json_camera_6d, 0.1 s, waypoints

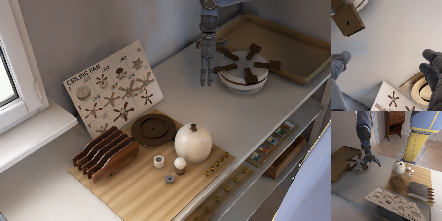R 181 -178 1738, 2 74 67, -6 67 -74, 138, tips 0 -81 176, 15 79 178, -15 80 178. Base. Camera 1996, -3 -75 -66
{"arm": {"position": [0.181, -0.178, 1.738], "rotation": [0.998, 0.026, -0.057, -0.060, 0.675, -0.736], "gripper": 0.138, "thumb": [0.000, -0.081, 0.176], "index": [0.015, 0.079, 0.178], "middle": [-0.015, 0.080, 0.178]}, "base": [0.000, 0.000, 0.000]}

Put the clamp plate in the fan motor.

{"arm": {"position": [0.111, -0.127, 1.698], "rotation": [0.997, -0.067, 0.043, 0.077, 0.660, -0.747], "gripper": 0.138, "thumb": [0.000, -0.081, 0.176], "index": [0.015, 0.079, 0.178], "middle": [-0.015, 0.080, 0.178]}, "base": [0.000, 0.000, -0.001]}
